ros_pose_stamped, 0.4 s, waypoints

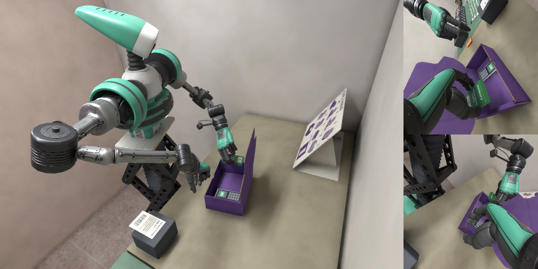R 286 -262 156, 1 -12 -99, 3 99 -12, 26, tips 15 26 124, 23 67 125, 6 68 125, -10 40 66, -22 39 60. L 388 -54 130, 46 -2 -89, -4 100 -5, 48, tips 15 -7 124, 24 -70 126, 6 -70 124, -10 -43 56, -22 -42 51. Base. Camera 525 -842 792, -26 79 -55, 96 25 -10
right_pose: {position: {x: 0.2862, y: -0.2617, z: 0.1557}, orientation: {x: 0.017, y: 0.998, z: -0.059, w: 0.006}}
right_gripper: {position: 0.0263}
right_thumb: {thumb_x: 0.0147, thumb_y: 0.0262, thumb_z: 0.1244}
right_index: {index_x: 0.0233, index_y: 0.0673, index_z: 0.1253}
right_middle: {middle_x: 0.0063, middle_y: 0.0678, middle_z: 0.1247}
right_ring: {ring_x: -0.0099, ring_y: 0.0397, ring_z: 0.0664}
right_little: {little_x: -0.0216, little_y: 0.0387, little_z: 0.0599}
left_pose: {position: {x: 0.3885, y: -0.0543, z: 0.1299}, orientation: {x: -0.025, y: 0.972, z: -0.018, w: 0.235}}
left_gripper: {position: 0.0479}
left_thumb: {thumb_x: 0.0151, thumb_y: -0.0072, thumb_z: 0.1243}
left_index: {index_x: 0.0241, index_y: -0.0701, index_z: 0.1258}
left_middle: {middle_x: 0.0064, middle_y: -0.0700, middle_z: 0.1244}
left_ring: {ring_x: -0.0100, ring_y: -0.0430, ring_z: 0.0559}
left_little: {little_x: -0.0220, little_y: -0.0421, little_z: 0.0507}
base: {forward: 0.0000, left: 0.0000, turn_left: 0.000}

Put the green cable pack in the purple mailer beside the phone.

right_pose: {position: {x: 0.2861, y: -0.2614, z: 0.1558}, orientation: {x: 0.017, y: 0.998, z: -0.058, w: 0.006}}
right_gripper: {position: 0.0265}
right_thumb: {thumb_x: 0.0148, thumb_y: 0.0269, thumb_z: 0.1244}
right_index: {index_x: 0.0233, index_y: 0.0681, index_z: 0.1253}
right_middle: {middle_x: 0.0063, middle_y: 0.0685, middle_z: 0.1248}
right_ring: {ring_x: -0.0100, ring_y: 0.0398, ring_z: 0.0662}
right_little: {little_x: -0.0214, little_y: 0.0386, little_z: 0.0600}
left_pose: {position: {x: 0.3843, y: -0.0878, z: 0.0663}, orientation: {x: 0.008, y: 0.971, z: -0.029, w: 0.237}}
left_gripper: {position: 0.0331}
left_thumb: {thumb_x: 0.0163, thumb_y: -0.0204, thumb_z: 0.1236}
left_index: {index_x: 0.0225, index_y: -0.0610, index_z: 0.1237}
left_middle: {middle_x: 0.0063, middle_y: -0.0680, middle_z: 0.1244}
left_ring: {ring_x: -0.0104, ring_y: -0.0424, ring_z: 0.0561}
left_little: {little_x: -0.0215, little_y: -0.0417, little_z: 0.0510}
base: {forward: 0.0000, left: -0.0001, turn_left: 0.000}
